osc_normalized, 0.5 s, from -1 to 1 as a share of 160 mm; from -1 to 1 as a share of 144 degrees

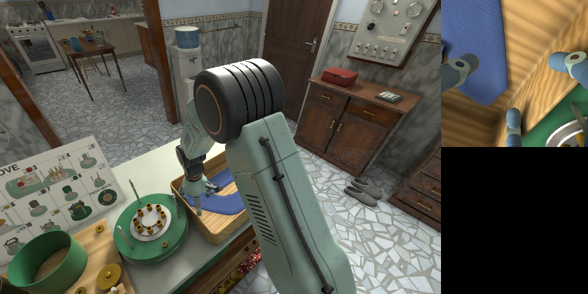R 441 -52 896, -1 0 -100, -4 100 0, 81, tips 0 -49 146, 43 22 146, -43 23 147. Base. Head -39 40. Camera 38 156 1548, 60 -48 -64, -63 -78 0

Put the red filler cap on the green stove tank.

[0.000, 0.000, 0.000, 0.000, 0.000, 0.000, -0.18, 0.000, 0.000, 0.000, -0.001, 0.013, 0.000, 0.002, 0.006, -0.006, 0.000, 0.000, 0.000, 0.000, 0.000]
